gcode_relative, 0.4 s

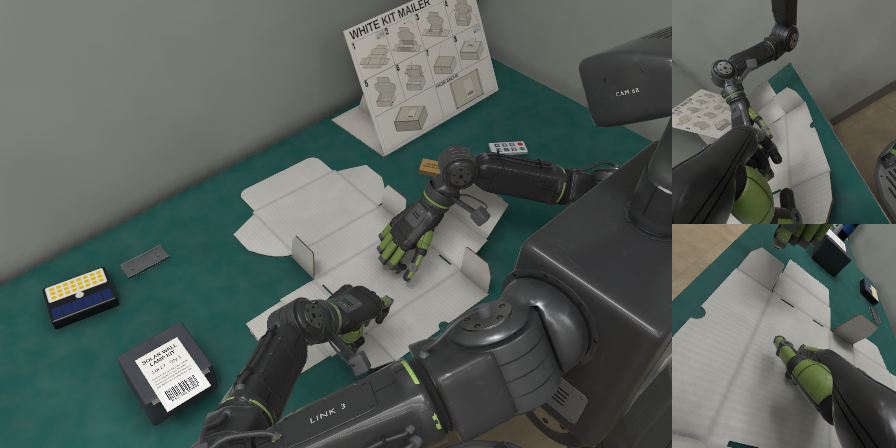R 411 -89 6, -3 -14 -99, 25 96 -15, 0, tips 64 96 80, 23 81 105, 5 84 110, -13 78 106, -31 68 91. L 318 129 63, 2 -26 -97, -10 96 -26, 19, tips 16 -24 105, 17 -72 108, 6 -44 74, -10 -40 66, -21 -39 60. Base. Camera -130 599 989, 53 -46 -71, -66 -75 0

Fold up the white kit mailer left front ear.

T1 G91 G1 X-0.3 Y0.6 Z0.2
T2 G91 G1 X2.1 Y30.0 Z-44.9 A-1.7 B-0.4 C0.0 S21.6
T2 M100 (thumb) 0.0 2.8 2.1
M100 (base) 0.0 -0.3 0.0
